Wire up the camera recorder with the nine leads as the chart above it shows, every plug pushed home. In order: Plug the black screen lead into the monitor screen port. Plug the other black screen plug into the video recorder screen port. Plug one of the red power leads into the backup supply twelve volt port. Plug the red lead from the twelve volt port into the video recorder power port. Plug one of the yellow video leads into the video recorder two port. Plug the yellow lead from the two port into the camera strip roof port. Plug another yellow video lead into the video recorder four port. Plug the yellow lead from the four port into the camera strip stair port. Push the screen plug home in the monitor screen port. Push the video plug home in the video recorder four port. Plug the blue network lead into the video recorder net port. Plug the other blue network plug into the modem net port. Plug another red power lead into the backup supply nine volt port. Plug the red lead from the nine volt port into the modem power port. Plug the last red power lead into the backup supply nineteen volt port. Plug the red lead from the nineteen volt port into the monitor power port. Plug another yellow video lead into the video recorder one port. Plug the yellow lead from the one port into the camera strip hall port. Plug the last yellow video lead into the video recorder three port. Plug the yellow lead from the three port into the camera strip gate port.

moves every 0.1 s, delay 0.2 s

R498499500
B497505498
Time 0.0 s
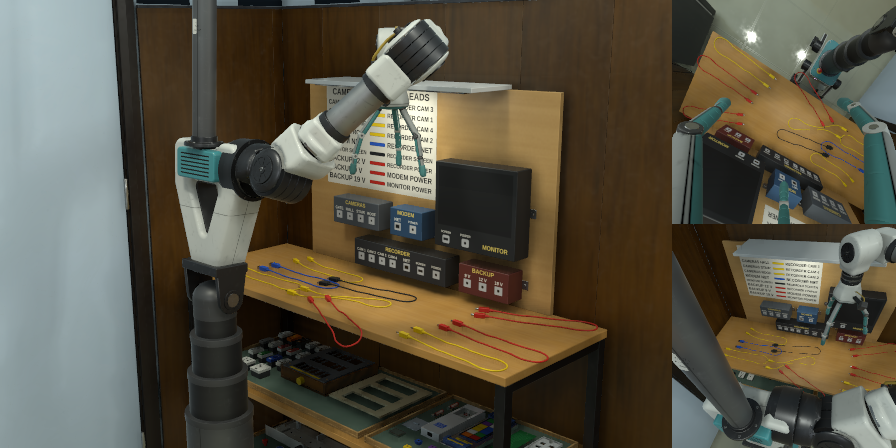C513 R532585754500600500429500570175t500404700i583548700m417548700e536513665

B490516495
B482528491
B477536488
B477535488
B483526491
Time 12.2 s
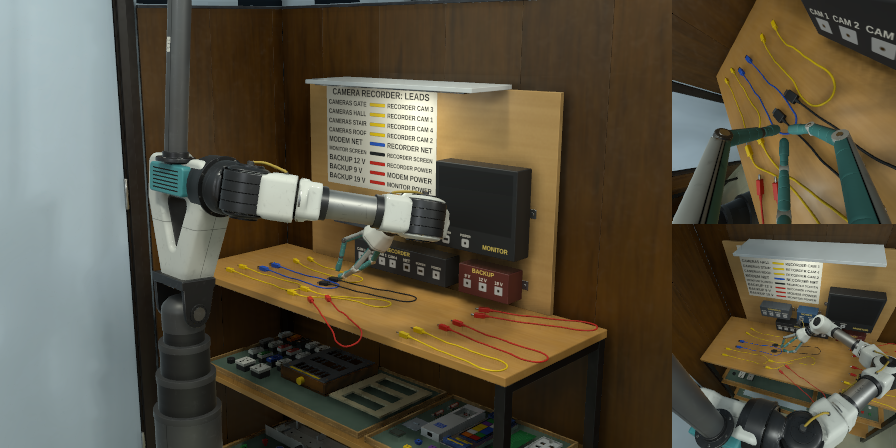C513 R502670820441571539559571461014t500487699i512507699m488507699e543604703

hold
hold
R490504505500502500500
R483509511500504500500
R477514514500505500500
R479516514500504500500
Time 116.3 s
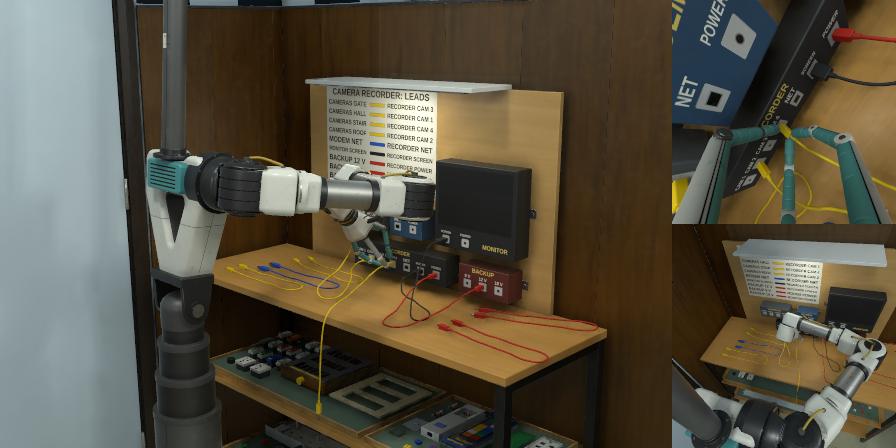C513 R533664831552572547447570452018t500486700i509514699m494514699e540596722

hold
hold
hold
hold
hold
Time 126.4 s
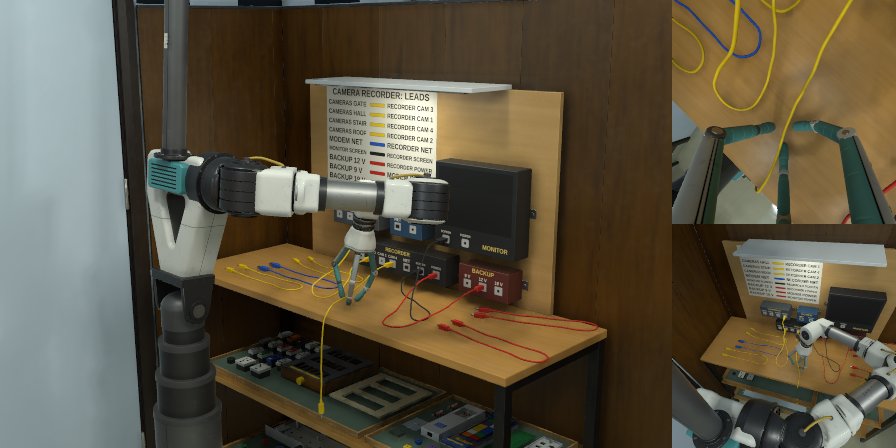C513 R506678788485598511581519444029t500479699i519510700m482510700e545592698

Rt500505500i495498500m504498500
Rt500506500i495498500m504498500
Rt500505500i495498500m504498500
Rt500505500i496498500m504498500
Rt500505500i496498500m504498500
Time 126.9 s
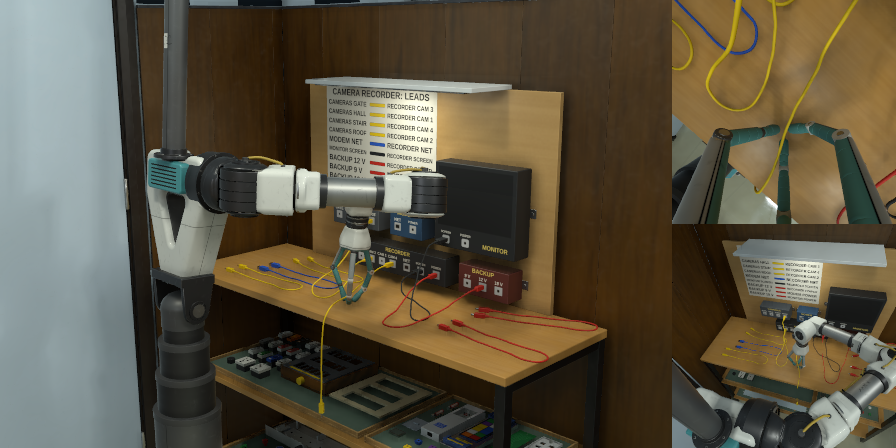C513 R506678788490599507581512443013t500487700i512506699m489506699e545591702

Rt500505500i496499500m504498500
Rt500505500i496499501m504498501
Rt500505500i496499501
Rt500506499i496498500m504498500
Rt500506499i494497499m506497499
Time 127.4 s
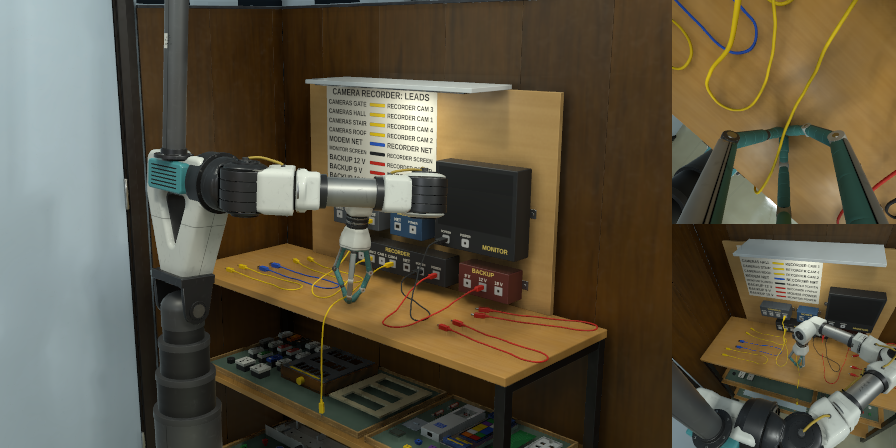C513 R506678788490599507581512443001t500495700i507504700m494504700e545591702

R498501499t500506499
R495502493
R490502485501500501500i494496499m506496499
R485502475501501502500m506496499
R481502468502501503500i493497499
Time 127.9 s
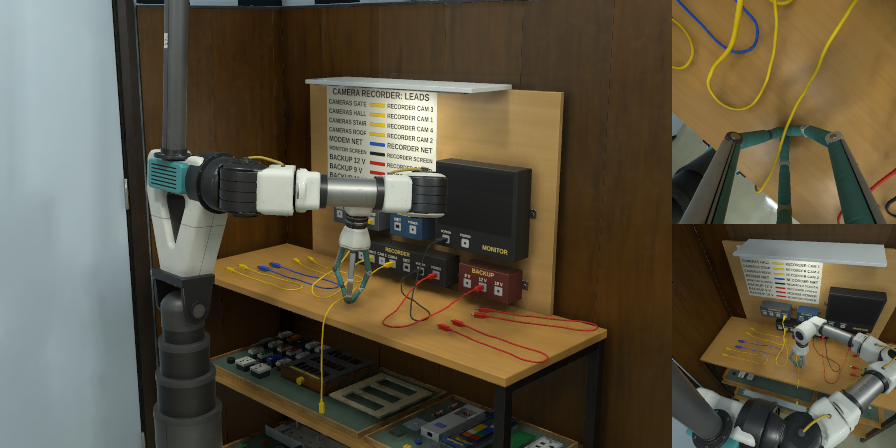C513 R505678787490599507581512443000t500496701i506503701m496504700e545591700

R480501465502502503500i495498498m504497498
R479500465502502503500t500513495i487494495m511492495e498500464
R480495466501502503500t500521491i477488489m522486489
R481488469501501503500t500529486i467482482m532481482
R484478476501501503500t500529486i467481481m533480481
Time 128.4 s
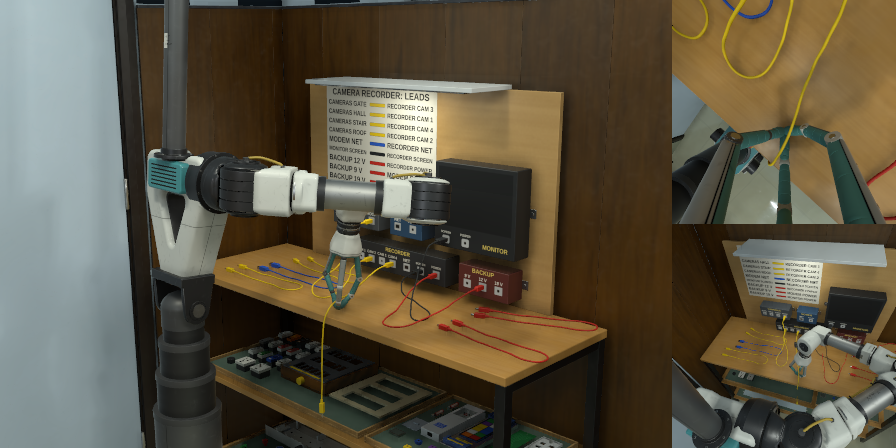C513 R497678773487598511579518442000t500497701i505503701m496504701e544591686

R488470484m532479480
R492465492
R495462497
R496461500
R498461502e500483497
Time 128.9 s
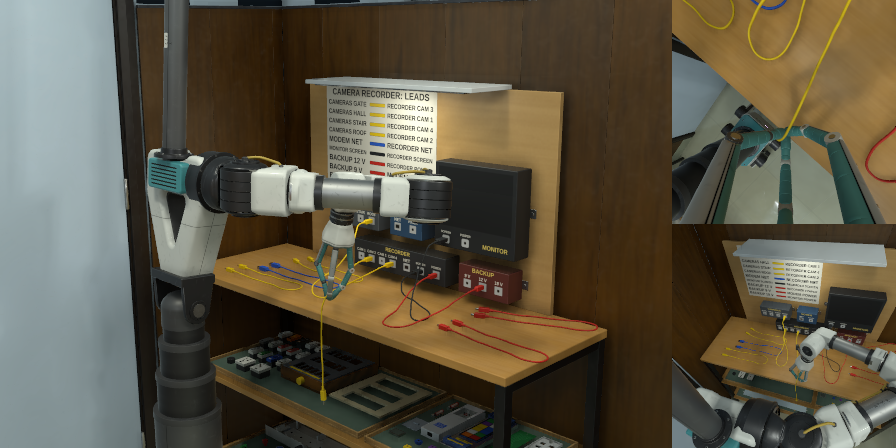C513 R493666766484598513578520441000t500498700i505503701m498505700e544587678

R499461504
R501461506
R502462507
R504462509
R505463510
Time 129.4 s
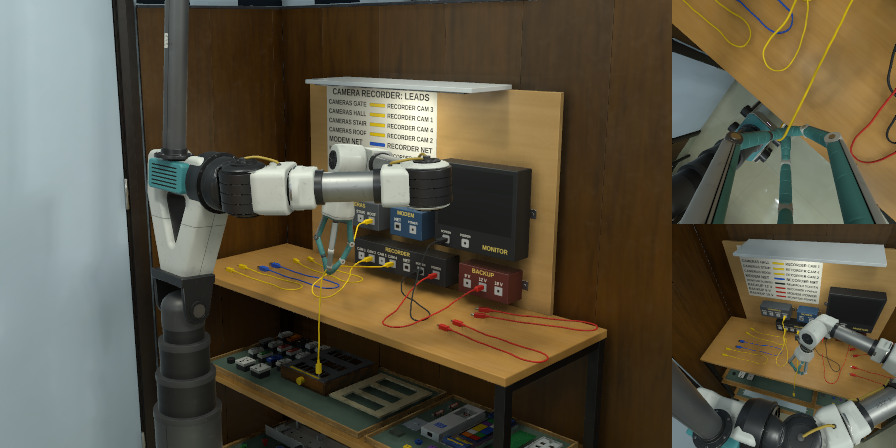C513 R493649768484598512578520441000t500498700i505503701m498505700e544579680

R506463512
R507464513e499484508
R509465515
R510466517
R511467518
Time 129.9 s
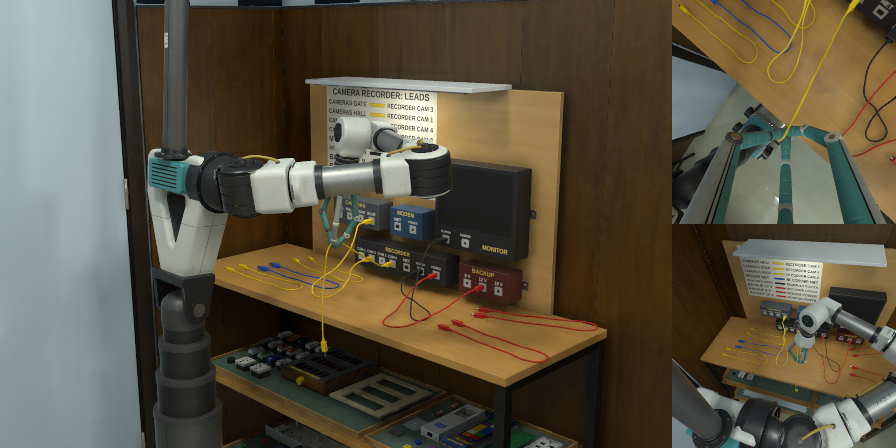C513 R497633774484598512578520441000t500498700i505503701m498505700e544572684

R512468519
R512469520
R512470520
R512472519
R510476516
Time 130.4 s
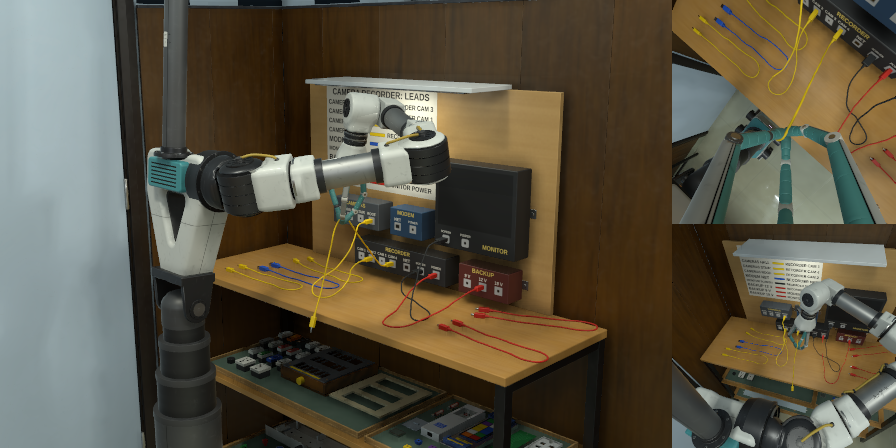C513 R503620782484598512578520441000t500498700i505503701m498505700e543567692

R507482512
R503488507
hold
hold
hold
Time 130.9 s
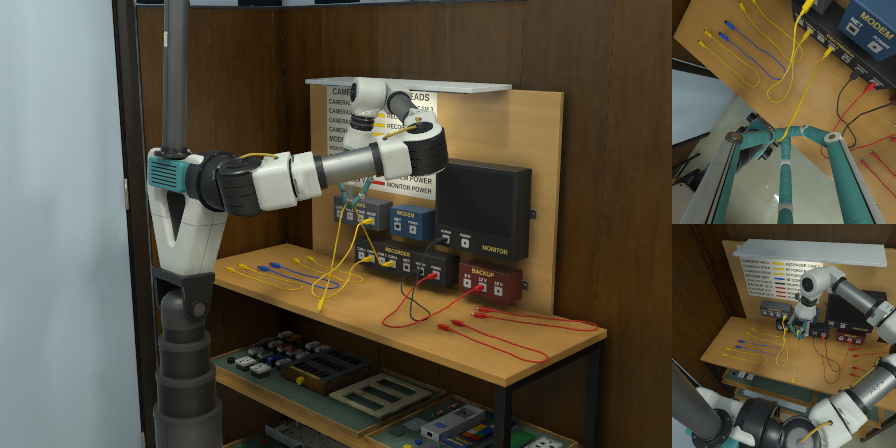C513 R506613787484598512578520441000t500498700i505503701m498505700e543564696

hold
hold
hold
hold
hold
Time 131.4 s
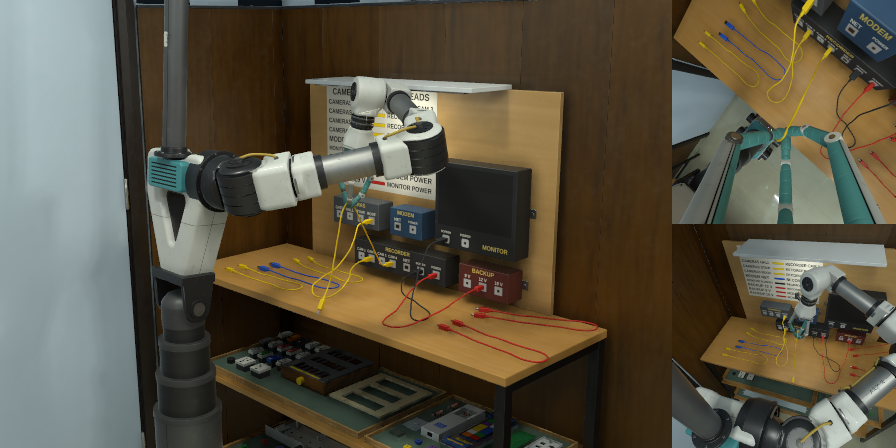C513 R506613787484598512578520441000t500498700i505503701m498505700e543564696

R504496501
R511493501
R516491501e500498493
R519491500
R520492498
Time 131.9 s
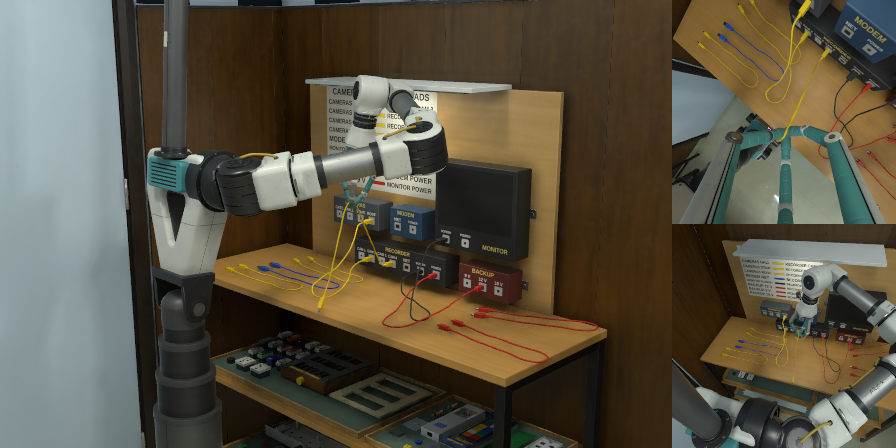C513 R509612787484598512578520441000t500498700i505503701m498505700e543564696

R520492497
R520493495
R519494494
R516495494
R512496494
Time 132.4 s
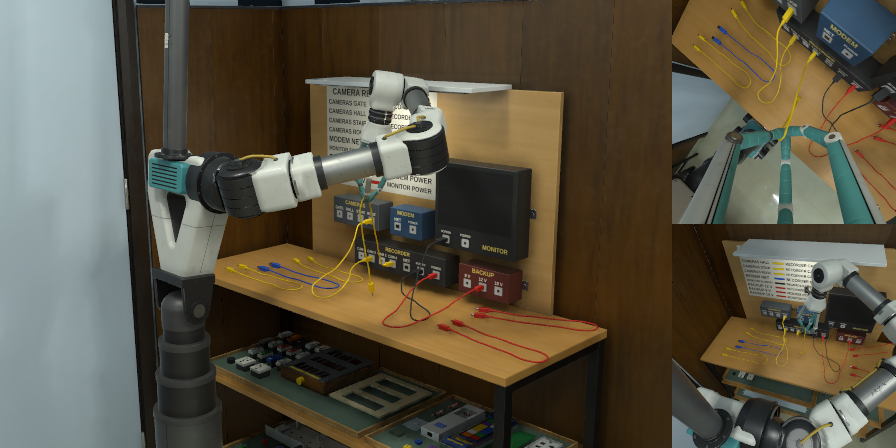C513 R519609786484598512578521441000t500498700i505503701m498505700e543564693

R506496495
hold
hold
hold
hold
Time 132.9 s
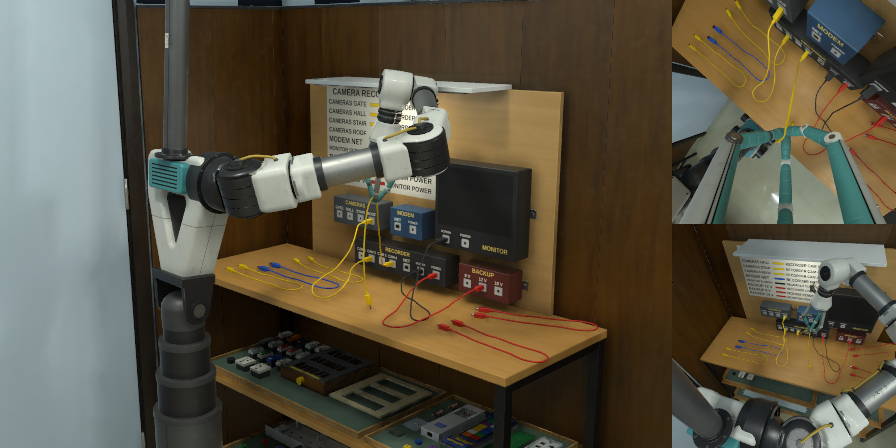C513 R523609785484598512578520441000t500498700i505503701m498505700e543564692

hold
hold
hold
hold
hold
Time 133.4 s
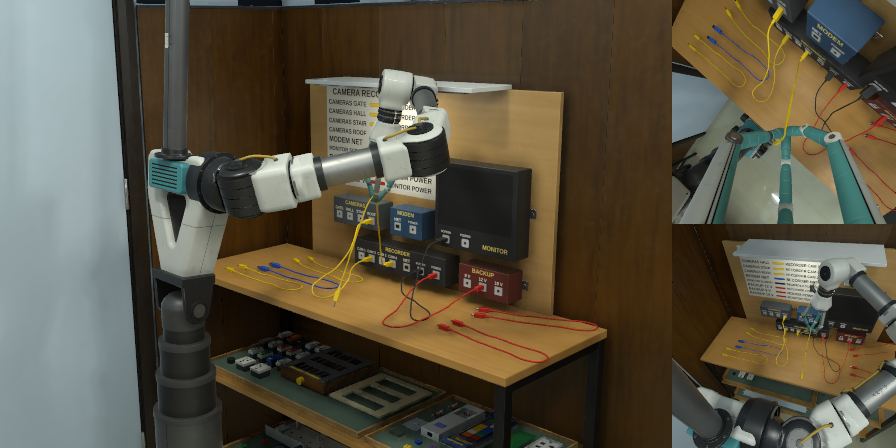C513 R523609785484598512578520441000t500498700i505503701m498505700e543564692

hold
hold
hold
hold
hold
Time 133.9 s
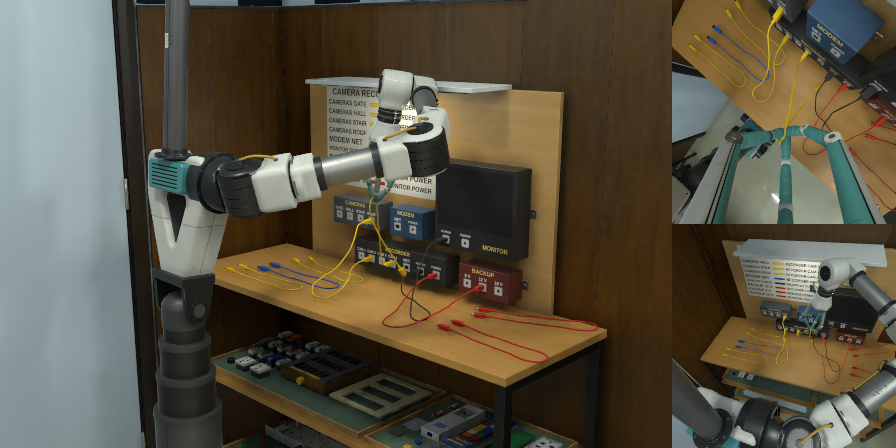C513 R523609785484598512578520441000t500498700i505503701m498505700e543564692

hold
hold
hold
R500500497
R502502493
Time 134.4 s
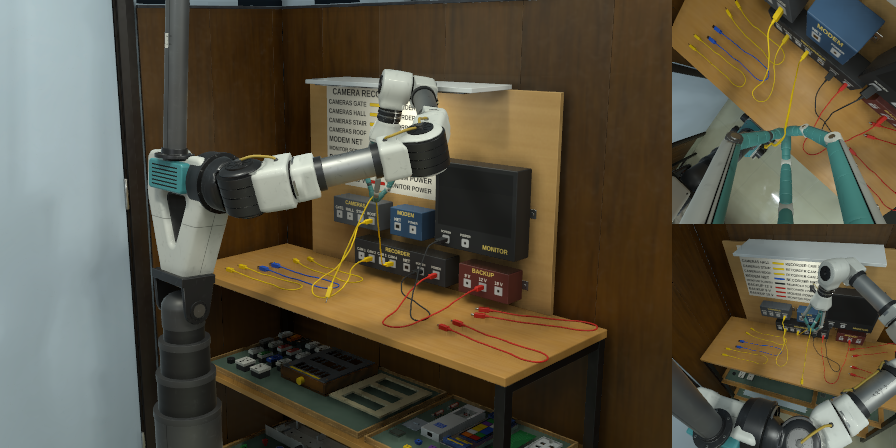C513 R523609785484598512578520441000t500498700i505503701m498505700e543564692

R504505489
R506507486
R508508483
R509510480501501501500
R511511476
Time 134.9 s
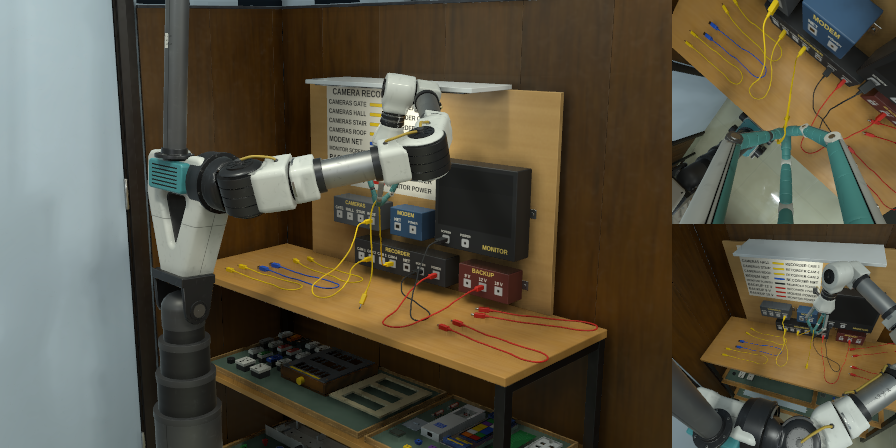C513 R526612780484598512578520441000t500498700i506502701m498505700e543567687

R512512473501502501500
R513513471502502502500e496510465
R512515470502503502500m530478482
R511516470502503502500
R510518470502503502500
